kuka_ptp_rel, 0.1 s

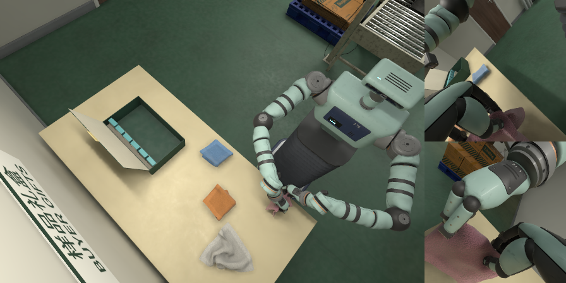R joints 80 30 -61 66 122 -75 -24, 561 13 126, 0 0 -100, 1 100 0, 5, tips 15 32 103, 20 50 105, 4 50 105. L joints 80 45 -71 95 118 -63 -15, 480 16 127, 0 0 -100, 2 100 0, 5, tips 7 -31 103, 14 -48 104, 4 -50 105. Torso joints 237. Base. Camera 964 -148 1257, -35 -23 -91, -68 73 7

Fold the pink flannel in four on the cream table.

R: PTP_REL {A1 0.16, A2 -0.06, A3 0.04, A4 -0.10, A5 0.10, A6 -0.13, A7 0.09}
R: GRIP(0.0)
L: PTP_REL {A1 0.07, A2 0.10, A3 0.06, A4 0.04, A5 0.15, A6 -0.10, A7 0.01}
L: GRIP(0.0)
